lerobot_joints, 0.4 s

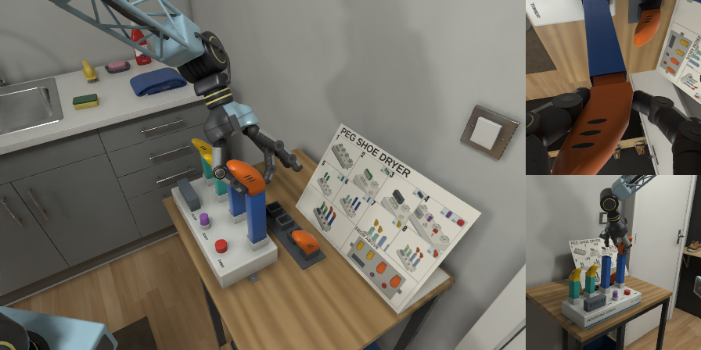R joints 15 17 -7 114 -32 63 54, 501 -324 283, -32 -41 -85, 56 -81 18, 34, tips 0 -31 175, 30 96 176, 0 27 179, -30 95 176. Torso joints 479. Base. Camera -33 -448 753, 75 15 -64, 17 -99 -3
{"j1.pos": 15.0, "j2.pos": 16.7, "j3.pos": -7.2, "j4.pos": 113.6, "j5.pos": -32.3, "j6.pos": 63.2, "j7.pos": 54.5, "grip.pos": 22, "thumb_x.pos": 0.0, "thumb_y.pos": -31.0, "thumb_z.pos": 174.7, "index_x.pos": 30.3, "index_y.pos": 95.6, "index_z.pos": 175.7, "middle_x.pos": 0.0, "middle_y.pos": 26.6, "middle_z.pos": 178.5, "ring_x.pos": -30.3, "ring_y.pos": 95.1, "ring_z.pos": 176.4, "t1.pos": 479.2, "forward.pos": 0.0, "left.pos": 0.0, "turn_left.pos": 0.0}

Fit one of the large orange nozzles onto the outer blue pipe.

{"j1.pos": 14.8, "j2.pos": 17.1, "j3.pos": -7.2, "j4.pos": 114.1, "j5.pos": -32.7, "j6.pos": 62.5, "j7.pos": 55.1, "grip.pos": 13, "thumb_x.pos": 0.0, "thumb_y.pos": 9.9, "thumb_z.pos": 155.0, "index_x.pos": 30.3, "index_y.pos": 95.6, "index_z.pos": 175.8, "middle_x.pos": 0.0, "middle_y.pos": -35.0, "middle_z.pos": 137.4, "ring_x.pos": -30.3, "ring_y.pos": 94.7, "ring_z.pos": 176.6, "t1.pos": 478.9, "forward.pos": 0.1, "left.pos": 0.0, "turn_left.pos": 0.0}
